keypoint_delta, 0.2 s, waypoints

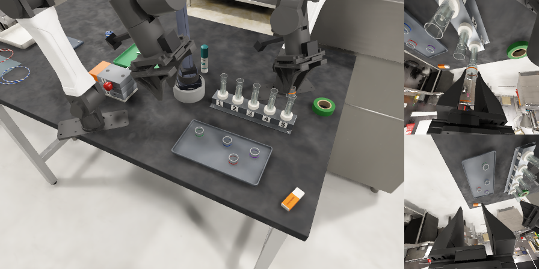R -83 385 455, 40 90 -16, 48 -7 87, 42. L 226 477 567, 22 86 -47, 90 0 43, 24. Camera 603, -1 76 65, 100 1 0

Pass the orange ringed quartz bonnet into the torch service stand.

R500500500501499499500500499 L504501495495501499503501502
